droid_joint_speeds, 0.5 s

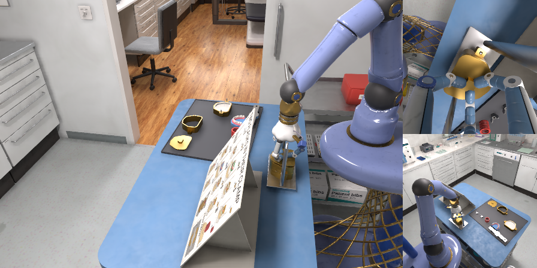R joints -48 18 -21 127 11 37 20, 369 174 75, 0 0 -100, 100 0 0, 15, tips 0 -16 131, 14 8 132, -12 7 132. Torso joints 571. Base. Camera 437 1064 779, 19 -80 -57, -98 -21 -4

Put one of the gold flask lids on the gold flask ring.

[0.00, 0.01, 0.00, 0.00, 0.01, -0.01, -0.01, 0.86, 0.000, -0.035, 0.019, 0.044, 0.027, 0.034, -0.041, 0.024, 0.032, 0.000, 0.000, 0.000, 0.000]
